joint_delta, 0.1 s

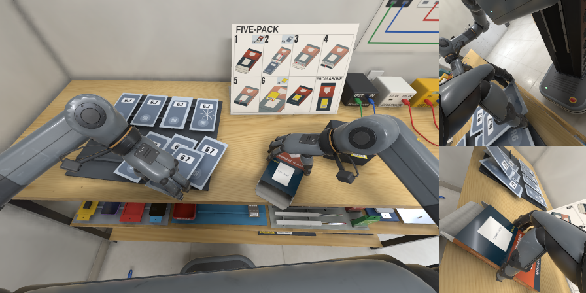R joints -14 58 11 127 -101 71 147, 393 -232 24, 6 -5 -100, 60 80 0, 96, tips 16 -12 122, 29 101 124, 6 101 125, -17 100 121. L joints 23 65 -24 124 -76 85 113, 327 119 67, 4 -2 -100, 45 89 0, 83, tips 17 3 123, 28 -96 125, 6 -97 125, -14 -43 57. Torso joints 586. Base. Head -4 53. Camera 124 -5 483, 60 -4 -80, -7 -100 0

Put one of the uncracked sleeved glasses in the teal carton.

R500499499498501499498486t500509503i502495501m500497500r499498500 L558432412560439476594485t501490501i500506501m500503500r500500500 B500500500
